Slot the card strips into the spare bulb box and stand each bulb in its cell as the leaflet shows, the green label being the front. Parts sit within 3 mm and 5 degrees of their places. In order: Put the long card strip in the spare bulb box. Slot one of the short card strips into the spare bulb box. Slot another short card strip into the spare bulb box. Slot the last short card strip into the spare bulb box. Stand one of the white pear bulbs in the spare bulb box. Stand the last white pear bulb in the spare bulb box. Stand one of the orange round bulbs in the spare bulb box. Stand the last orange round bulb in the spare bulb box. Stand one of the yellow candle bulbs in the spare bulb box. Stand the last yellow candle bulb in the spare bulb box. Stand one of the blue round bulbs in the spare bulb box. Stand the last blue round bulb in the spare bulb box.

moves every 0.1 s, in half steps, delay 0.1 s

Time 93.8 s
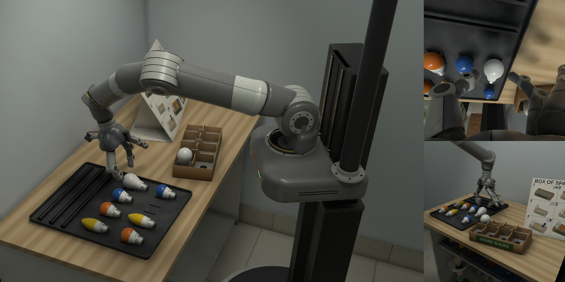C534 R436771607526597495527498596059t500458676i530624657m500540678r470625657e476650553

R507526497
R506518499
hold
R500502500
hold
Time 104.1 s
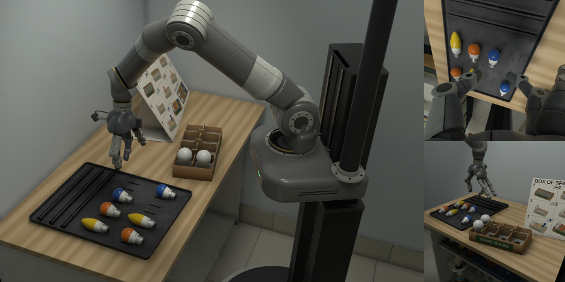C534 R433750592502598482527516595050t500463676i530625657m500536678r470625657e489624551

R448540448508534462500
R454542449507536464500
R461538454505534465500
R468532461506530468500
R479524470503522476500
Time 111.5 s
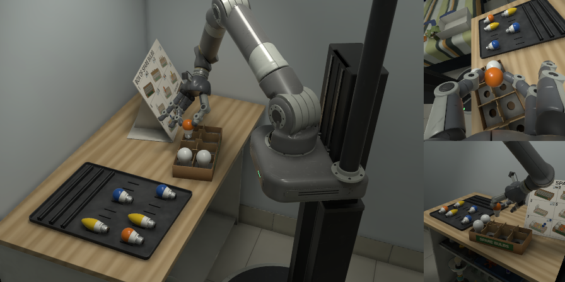C534 R488744651479562424418530548038t500468676i530603674m500529678r470596676e522632635

hold
hold
R500510500498500499500
R500524500
R500538500
R499546502499500502500
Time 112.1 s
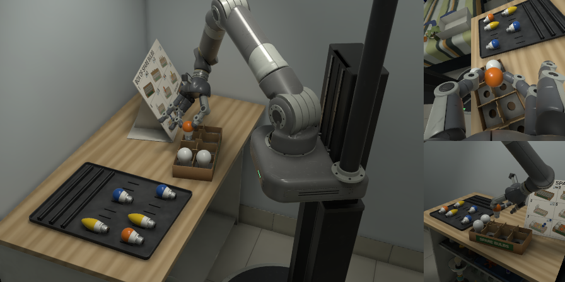C534 R488748651479562424418531548038t500468676i530603674m500529678r470596676e521636637

R500552500
R502552501
R500544500
R500536500
R501530498
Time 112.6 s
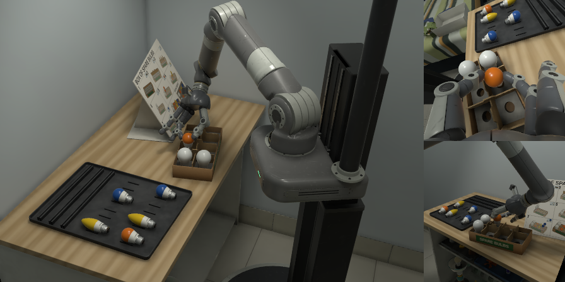C534 R488761651479561423417531547038t500468676i530603674m500529678r470596676e519646641

R500524500
R500516500
R500510500
hold
hold
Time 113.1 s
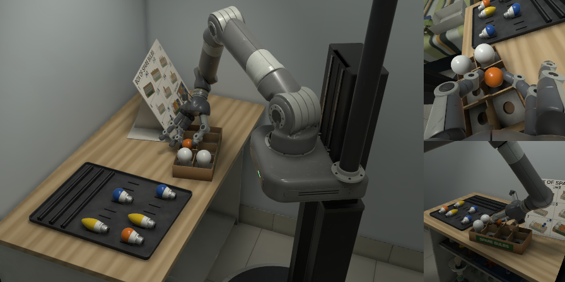C534 R488766651479561424418531547038t500468676i530603674m500529678r470596676e519649642

hold
Rt500504499i500503498m500494499
Rt500499500i500501500m500499500
Rt500498500m500501500
Rt500497500m500503500
Rt500497500m500503500
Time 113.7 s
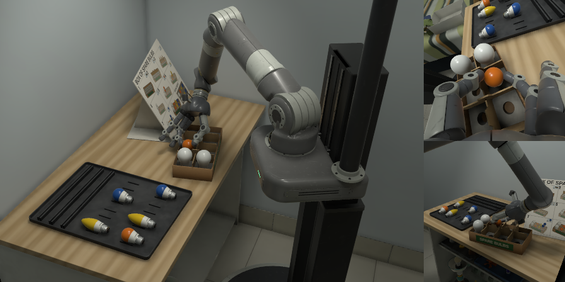C534 R488766651479561424418531548041t500466676i530603674m500530678r470596676e519649642

Rm500504500r500502499
Ri500508495r500511494
Ri500511493r500515492
hold
hold
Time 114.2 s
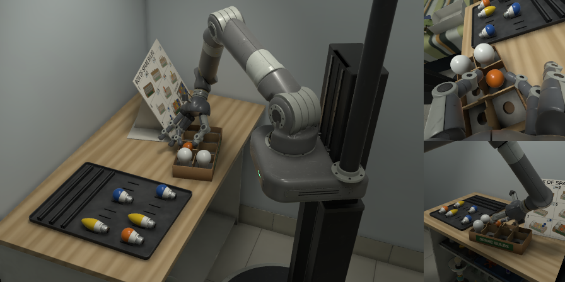C534 R488766651479561424418531548047t500464676i530611668m500534678r470607670e519649642

R500488500t500499500m500501500
R499476497501500498500
R496462488505504496500i500506495r500506495e488458474
R490454475510510492500t500499500r500509493
R481458455516520486500i500505496r500510492
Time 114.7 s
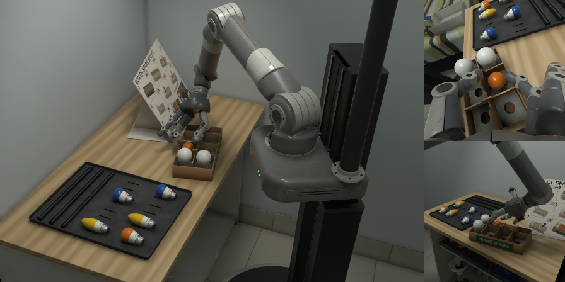C534 R487760650478564426420531551049t500463676i530613666m500535678r470613666e517639636

R474468436520528480500i500505496r500509493
R468476420525532476500i500505496r500506495
R464482411526534474500i500505496
R462488407526536474500i500505496r500501499e483420378
R462492407523538475500i500505496r500502498e509426394
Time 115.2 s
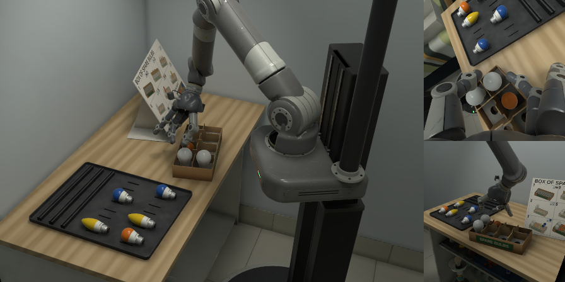C534 R479753630475582449446532578049t500462676i530617664m500535678r470623659e510614606

R462494407520538477500i500505496e523436412
R461496409517534477500i500505495e518452424
R462498414515532476500i500505496e503468421
R462500419512530477500
R464504420508530479500
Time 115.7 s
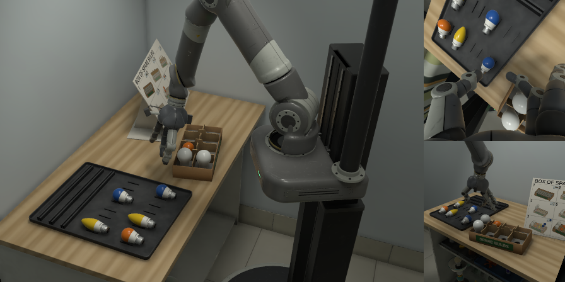C534 R468753605482594472483525595050t500462676i530621660m500535678r470623659e511602583

R463506417507530478500i500504496
R463508417506530475500
R459510412505532474500
R457514408503534473500i500504496
R457516408501534469500e461544420
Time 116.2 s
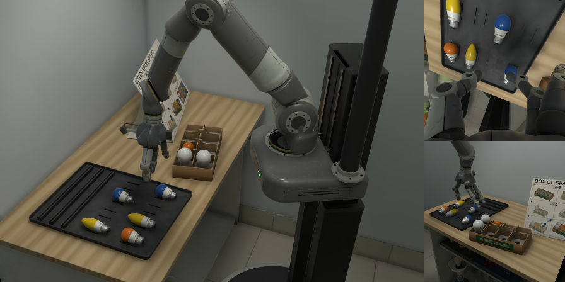C534 R457755581497598480518520596050t500462676i530622660m500535678r470623659e503607557

R457520408498532466500
R457524411497532465500
R459526412495530463500
R460526418494528465500
R465524432494524468500
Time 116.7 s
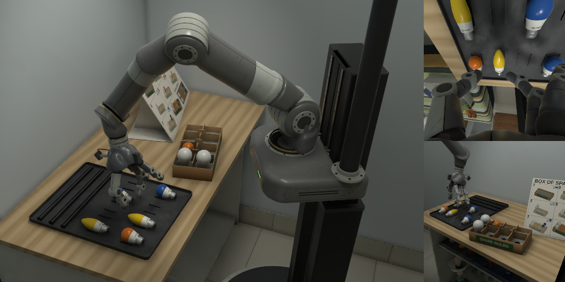C534 R446761556524594476552509585050t500462676i530622660m500535678r470623659e489627541

R476518452493518477500
R486512470495512485500
R493504488
R498502499
hold
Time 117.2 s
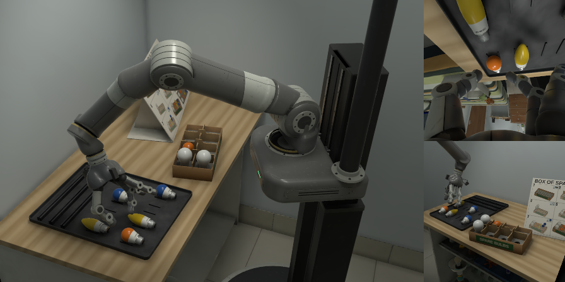C534 R441764546535588469563502578050t500462676i530622660m500535678r470623659e484636540

hold
R501510498
R505524496
R507540493
R508548491
